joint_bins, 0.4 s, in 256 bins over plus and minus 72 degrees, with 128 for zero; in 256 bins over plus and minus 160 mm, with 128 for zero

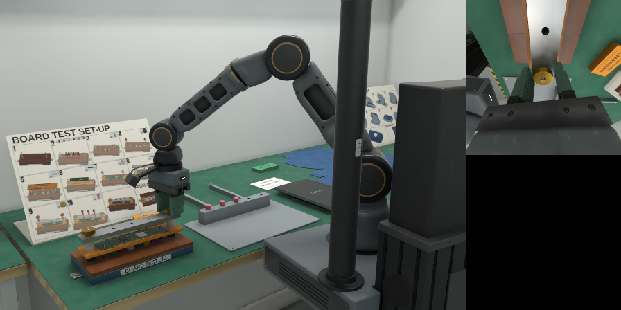R joints -51 28 100 0 51 -61, 351 363 904, 0 0 -100, 93 37 0, 36. Torso joints 452. Base. Camera -693 756 1322, 85 -47 -25, -48 -88 -1

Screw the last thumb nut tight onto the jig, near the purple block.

128 128 128 128 128 128 46 128 128 128 128
